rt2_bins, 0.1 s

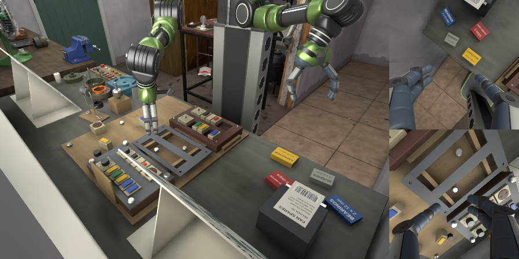R 497 -20 104, 17 13 -98, 65 73 21, 50, tips 0 -34 145, 12 33 147, -12 33 146. L 232 397 215, 17 27 -95, 38 -90 -19, 80, tips 0 49 146, 12 -48 147, -12 -48 147. Base. Camera 941 479 558, -66 -48 -59, -57 82 -3

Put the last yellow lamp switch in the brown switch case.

0 138 113 127 122 137 145 154 128 128 128 128 128 128 128 128 128 128 128 128 128 128 128 94 128 128 128 128 128 128 128 128 128 128 128 128
